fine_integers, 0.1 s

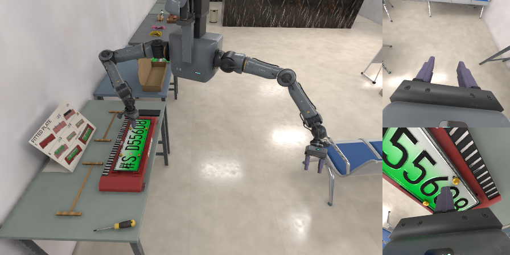R 378 -295 111, -1 0 -100, -12 -99 0, 0. L 354 845 178, 79 7 -61, 9 -100 0, 56. Base. Camera 1284 530 1100, -70 -30 -66, -40 92 1
37781,-29510,11058,-31340,1949,109,0,35416,84460,17788,-27844,-1308,-13615,5577,0,0,0

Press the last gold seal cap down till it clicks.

38668,-31787,10687,-31284,2985,54,0,35425,84491,17780,-27839,-1321,-13611,5577,-4,4,1
